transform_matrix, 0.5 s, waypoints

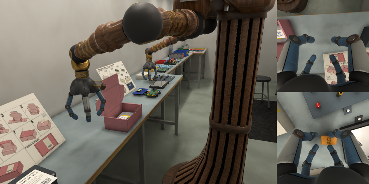R 706 -705 845, 0 0 -100, -49 87 0, 54, tips 0 -35 179, 38 0 180, 0 38 180, -36 0 179. L 487 540 985, -1 0 -100, -71 70 0, 84, tips 0 52 179, 52 0 179, 0 -52 179, -52 0 179. Base. Camera -125 1203 1362, 43 -85 -31, -90 -44 -4
right matrix: -0.873 -0.488 0.000 0.706 -0.488 0.873 -0.001 -0.705 0.000 -0.001 -1.000 0.845; gripper: 0.054; thumb: 0.000 -0.035 0.179; index: 0.038 0.000 0.180; middle: 0.000 0.038 0.180; ring: -0.036 0.000 0.179
left matrix: -0.705 -0.710 -0.006 0.487 -0.710 0.705 -0.001 0.540 0.005 0.003 -1.000 0.985; gripper: 0.084; thumb: 0.000 0.052 0.179; index: 0.052 0.000 0.179; middle: 0.000 -0.052 0.179; ring: -0.052 0.000 0.179
base: 0.000 0.000 0.000

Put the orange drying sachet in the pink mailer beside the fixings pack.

right matrix: -0.873 -0.488 0.000 0.704 -0.488 0.873 0.000 -0.700 0.001 0.000 -1.000 0.947; gripper: 0.038; thumb: 0.000 -0.036 0.179; index: 0.030 0.003 0.177; middle: 0.003 0.031 0.177; ring: -0.035 0.000 0.179
left matrix: -0.705 -0.710 -0.005 0.486 -0.710 0.705 -0.001 0.541 0.005 0.003 -1.000 0.986; gripper: 0.085; index: 0.051 0.000 0.179
